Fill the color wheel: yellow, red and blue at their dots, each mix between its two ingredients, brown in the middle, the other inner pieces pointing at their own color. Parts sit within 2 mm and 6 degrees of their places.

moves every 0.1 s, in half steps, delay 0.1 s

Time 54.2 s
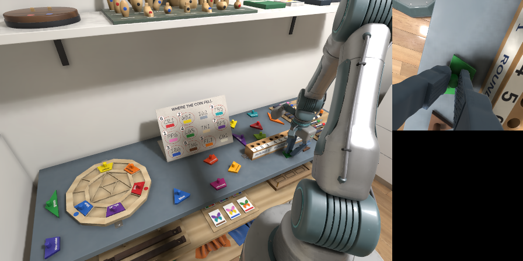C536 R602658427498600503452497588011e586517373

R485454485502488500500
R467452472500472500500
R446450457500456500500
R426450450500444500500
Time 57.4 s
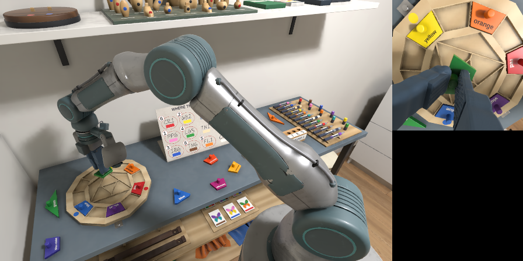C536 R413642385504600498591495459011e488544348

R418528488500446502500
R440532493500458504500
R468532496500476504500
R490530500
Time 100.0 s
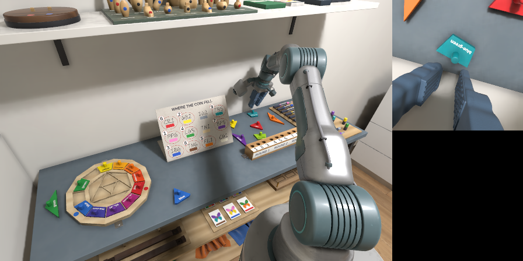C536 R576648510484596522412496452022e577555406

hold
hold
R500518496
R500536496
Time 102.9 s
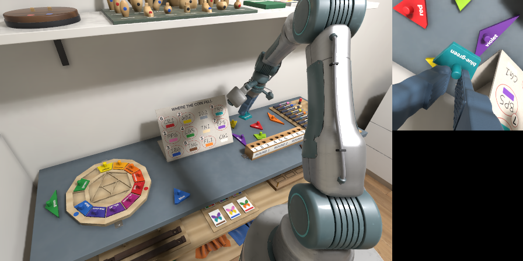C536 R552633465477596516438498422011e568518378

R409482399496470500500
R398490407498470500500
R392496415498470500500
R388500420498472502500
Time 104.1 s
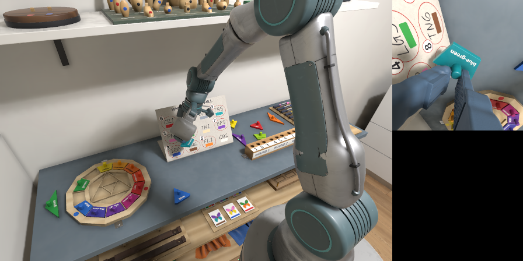C536 R484633414473596499495497400011e542508355

R381508432498472502500
R381508434500472502500
R379508434500470502500
R379508432498470502500
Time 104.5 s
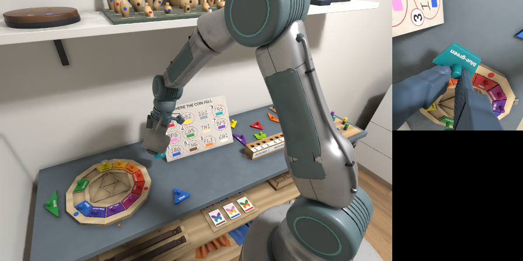C536 R459635400474596493516497401011e529512353

R381508434498472502500
R381508434500472504500
R381510434500470504500
R381514434500470502500
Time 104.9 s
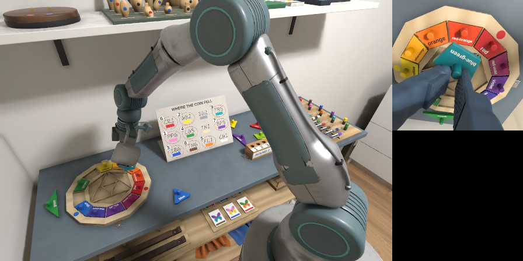C536 R434637386476596487537497407011e515519351

R381518434498470502500
R387522436498472502500
R395526441500472502500
R408530449500476502500
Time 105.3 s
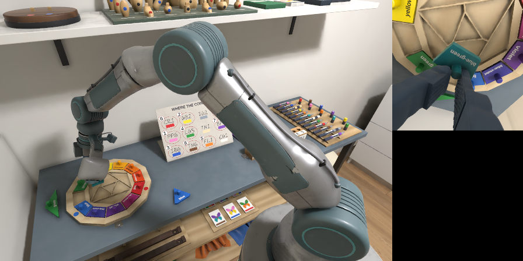C536 R407642371481596482558496419011e495534347

R426534458500478504500
R451534474500486504500
R479534489500494502500
R496524498
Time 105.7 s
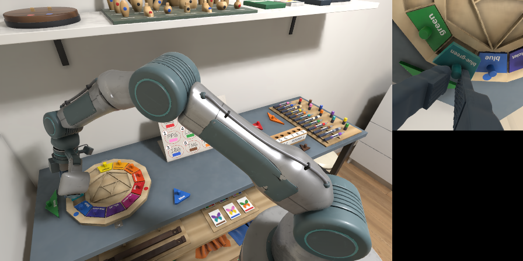C536 R396650365482596480566496425011e487545346

R502510500
hold
hold
R502502500
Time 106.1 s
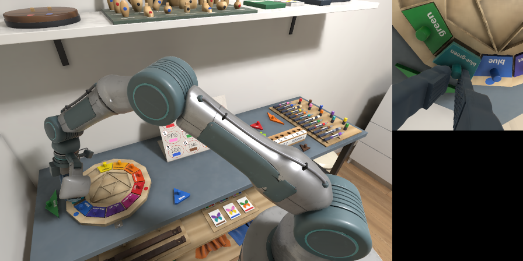C536 R396651365482596480567497425011e486545346

R504508500498498502500
R504512500
R504512500
R502510498
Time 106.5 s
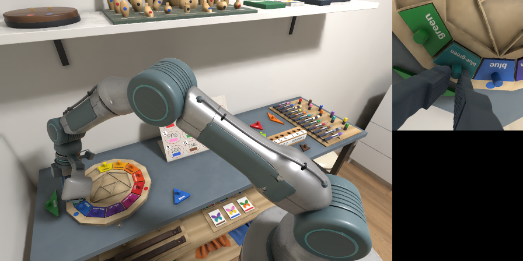C536 R396654365482596479567496426011e486546347

R502508500
R502504500
hold
hold
R504502500500500500511
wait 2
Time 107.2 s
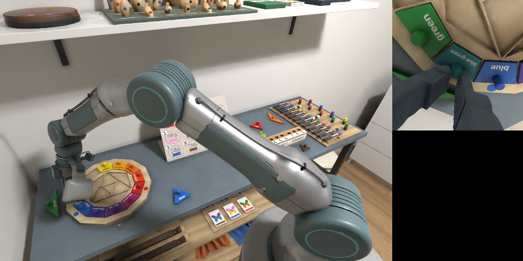C536 R396655365481596479567496426011e485547347

hold
hold
hold
R504488500
R504464498
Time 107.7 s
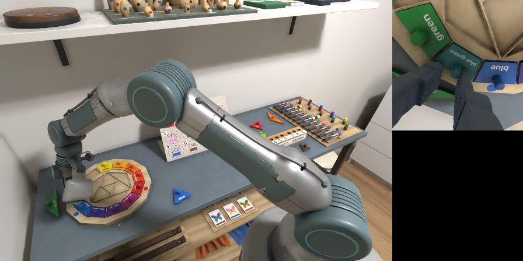C536 R396655365482596479567496426022e486547347

R522446507500508498500
R553444523502524498500
R584456540502538496500
R608468551502544496500
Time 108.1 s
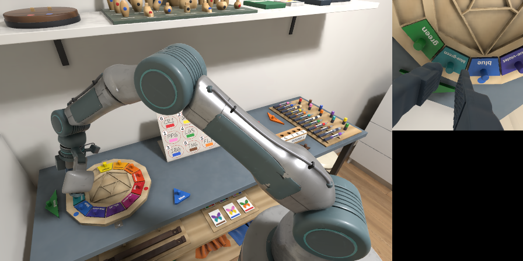C536 R403646368480596482558496419022e491539346

R619480558502546494500
R623486558502546494500
R623490558502546494500
R625494558500546494500
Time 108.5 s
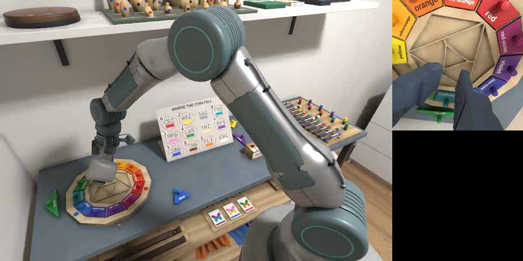C536 R428642380478597490528496404022e506524348

R625496560500546492500
R625496560500544492500
R623496558500544494500
R625498556500544494500
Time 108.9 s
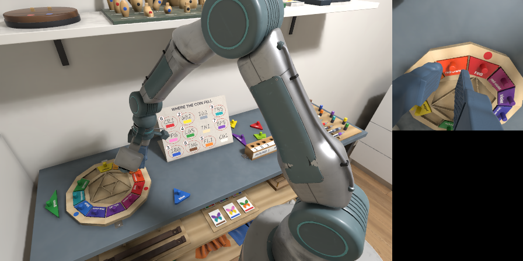C536 R454642393480598497494495400022e520515350

R623498558500546492500
R623498558498546492500
R623498558498544494500
R625500558498544494500
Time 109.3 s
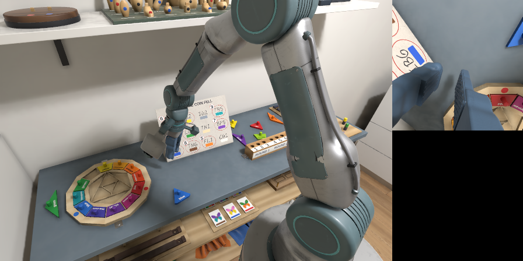C536 R480642405483599502462495408022e532511353

R625498558498546494500
R623498558498546494500
R623498558498544494500
R623498558496544494500
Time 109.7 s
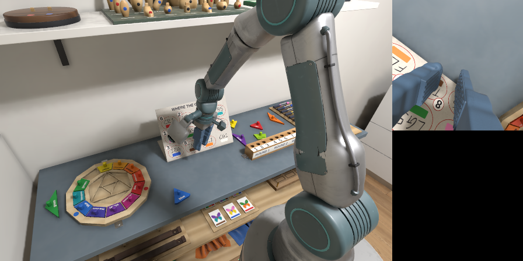C536 R509642419487599505431494428022e546508357

R623498558496546494500
R623498558496546494500
R623500558496546494500
R623500558496546496500
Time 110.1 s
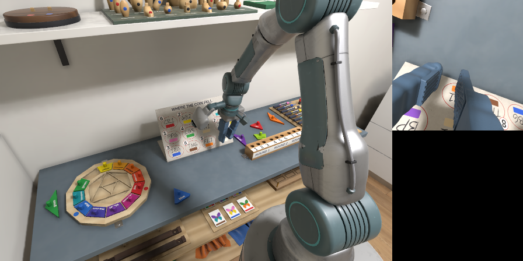C536 R535642431491600505411494455022e555510364

R623502558496546496500
R621502560496546496500
R615506564496546496500
R607512565496546496500
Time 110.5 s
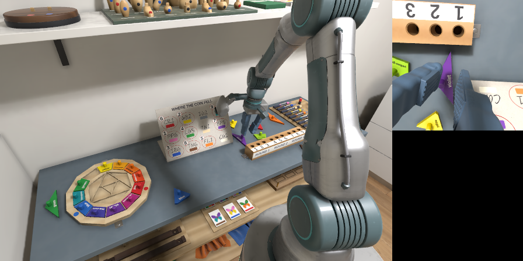C536 R557642443493600503402494483022e563513370

R591518561496542496500
R569522555496536496500
R548522546498528496500
R528520535498520498500
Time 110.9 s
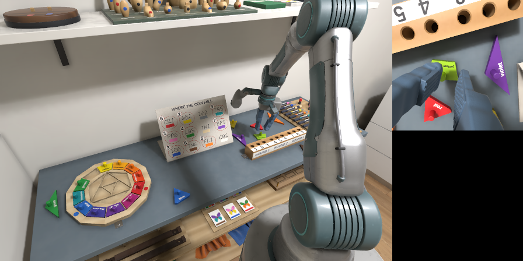C536 R574647455496600501401496513022e571521380

R513514521500512498500
R504506508500506498500
hold
R500496498
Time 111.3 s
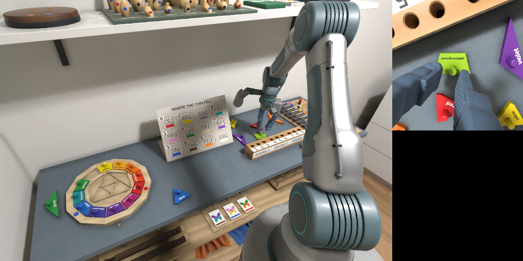C536 R577650459497600500402497521022e573525385

hold
hold
hold
R498498496
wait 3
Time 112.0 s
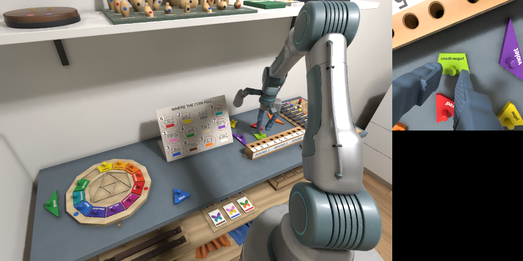C536 R576650459497600500402497520022e573525385

R500516496
R498534496
R498542496
R500532498
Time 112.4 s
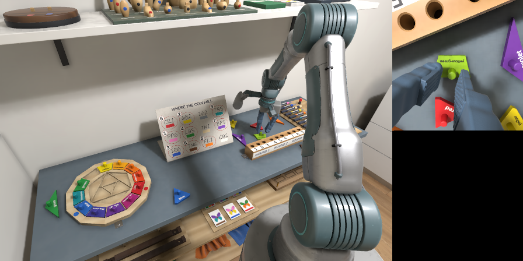C536 R576653459497600500402497520022e573527387

R500518496
hold
hold
R500498498500500500487
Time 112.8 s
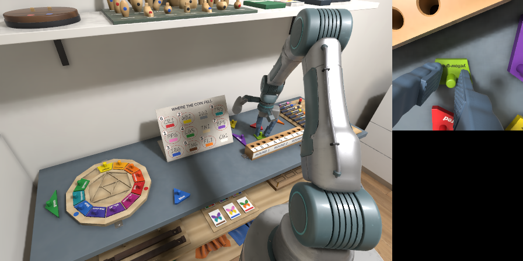C536 R576658459497600501402497520022e573529389

hold
hold
hold
hold
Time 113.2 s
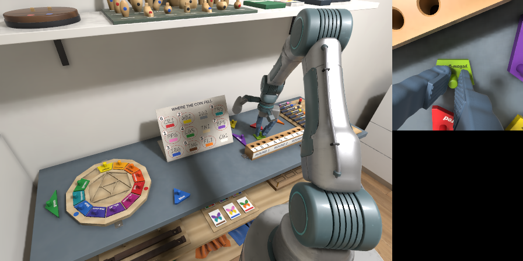C536 R576658459497600500402497520011e573529389

R500482496
R500460496
R491436488502494500500
R475420475504486502500
R446424459504480502500
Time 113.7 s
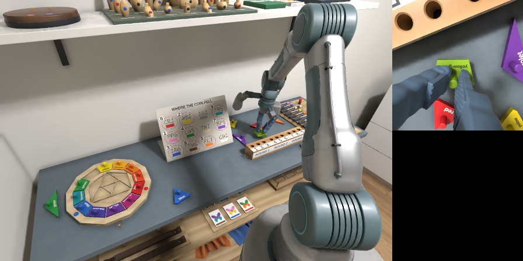C536 R575649457497600501402496517011e571522382

R417438446504478502500
R395458441502480502500
R385474442500482500500
R381486446498482500500
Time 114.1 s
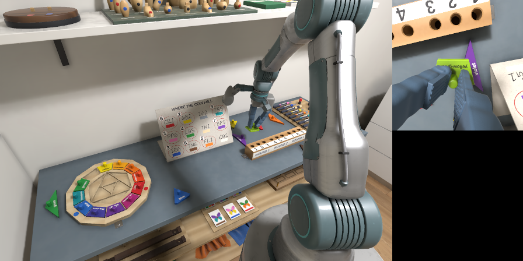C536 R557638446495600503400495502011e562513370

R378492448498484502500
R378494448498484502500
R378496450498484502500
R378498450500484500500
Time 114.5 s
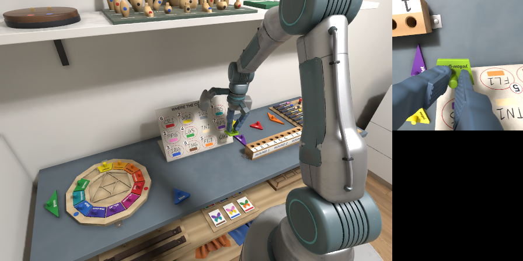C536 R531637436496600502401496490011e552511364

R378496450500486502500
R376496450498486502500
R376498452498484502500
R376500452500484502500
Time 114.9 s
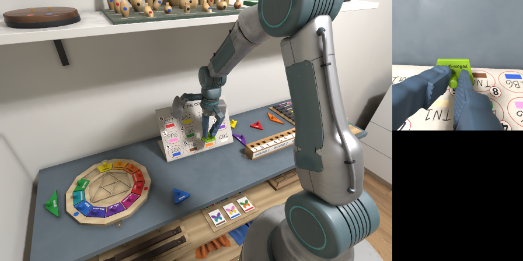C536 R509636427496600501402496481011e544511361

R376498450500486502500
R376498452498486502500
R376500454498484500500
R374502456498484500500
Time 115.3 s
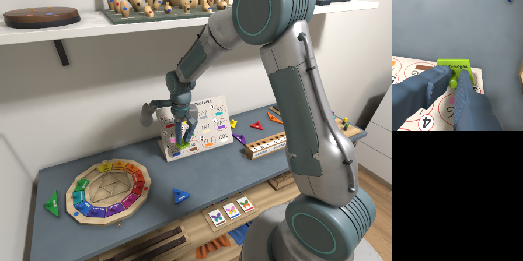C536 R483636416496600500405496470011e532513358

R374504458500484502500
R374506462500484502500
R374508466498484502500
R371510470498484502500
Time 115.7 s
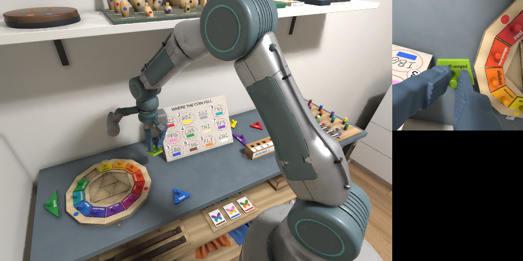C536 R453637407497600500410497457011e514522356

R373512472500484502500
R373514472500484502500
R373516472500482502500
R379522474500482502500
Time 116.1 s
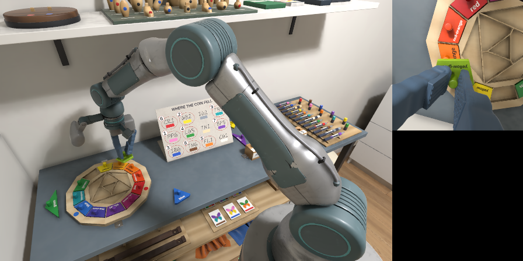C536 R426640400498600499415497447011e498536355

R387526476500484502500
R405532481500486502500
R425534484500488502500
R456534490
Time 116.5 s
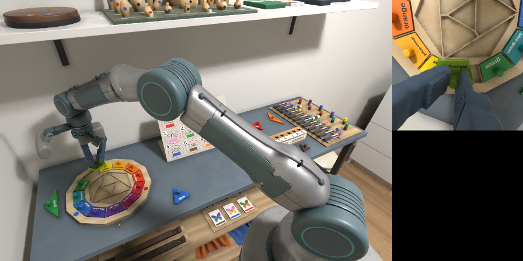C536 R405645396498600498422498438011e487551355

R484532497
R500520502
R504508502
hold
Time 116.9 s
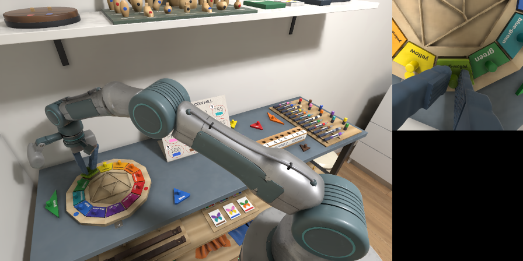C536 R399652394498600498423497436011e482560355

hold
hold
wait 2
R506496500
hold
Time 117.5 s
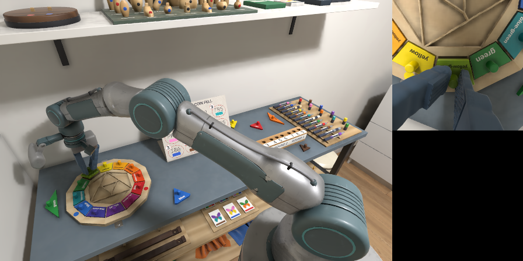C536 R399652395498600498423497436011e482560355

R506496502
hold
R504498500
hold
R502502498500498500500
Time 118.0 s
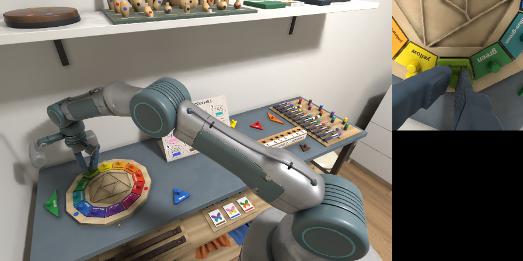C536 R399652395498600498423497436011e482560355

R502508498
R502512498500498502500
R502510500
R502508500
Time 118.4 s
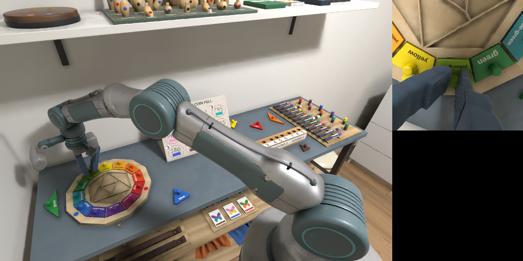C536 R399655395497600498424497435011e482560355

R502508500
hold
hold
R504500500498500500511
hold
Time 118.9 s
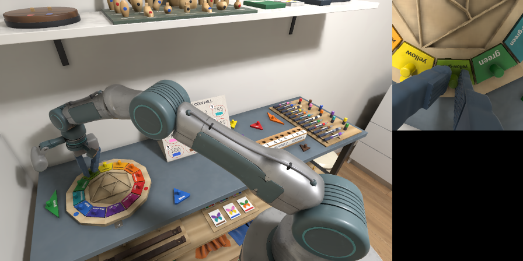C536 R399656395497600498424496435011e482561356

hold
hold
R504496500
R504474498
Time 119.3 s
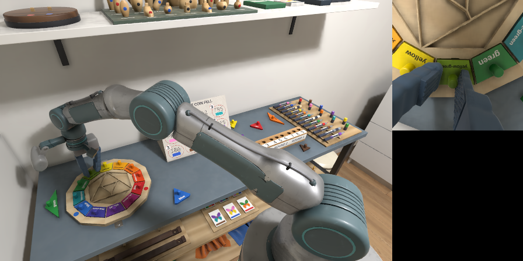C536 R399656395497600497424496435022e482561356

R510452500
R540442504
R576450512500502500500
R607458517500504500500
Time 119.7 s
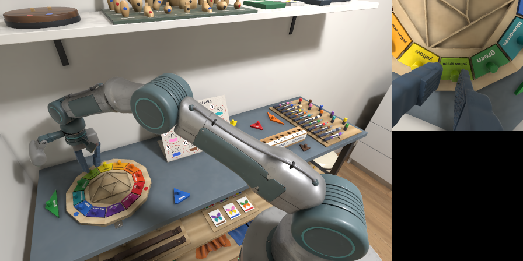C536 R402649395497600497424496435022e485555355

R623470518500504498500
R631480521500504498500
R631486521
R631488521500504498500
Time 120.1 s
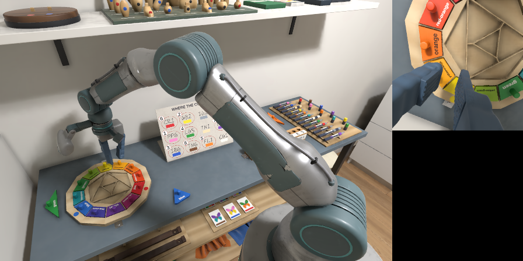C536 R426643399497600498422496437022e500534355

R631492519
R631494521500504498500
R631494521
R631494521500504498500
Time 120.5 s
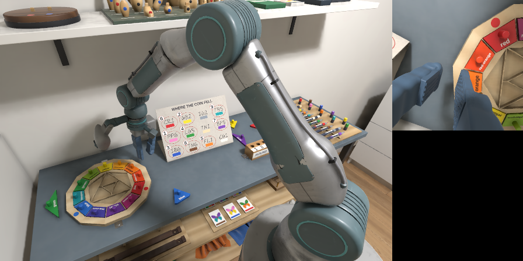C536 R457641404496600498421496439022e519519356

R631496521
R631496521498504498500
R631496521
R631496521500504498500
